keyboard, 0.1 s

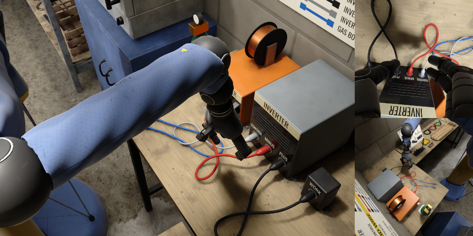R 99 811 603, 17 98 13, -59 0 81, 60, tips 0 -42 177, 15 40 178, -15 40 178. Base. Camera 1011, -4 75 66, 100 6 0

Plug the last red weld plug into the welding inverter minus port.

esc
